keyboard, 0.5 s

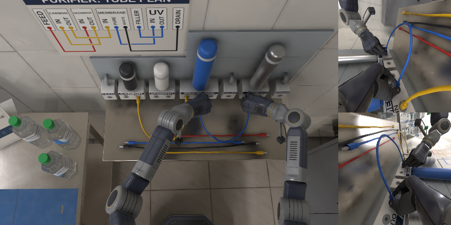R 311 1109 432, -1 71 71, -100 0 -1, 0, tips 17 36 123, 17 58 125, 7 45 63, -10 43 56, -22 42 51. L 116 1109 428, -1 71 71, -100 0 -1, 0, tips 16 -37 124, 16 -59 126, 7 -45 63, -10 -43 56, -22 -42 51. Base. Camera 1212, 0 95 32, 100 0 0

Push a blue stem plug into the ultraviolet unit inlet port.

R> d1 w1 L> a1 r1 w1
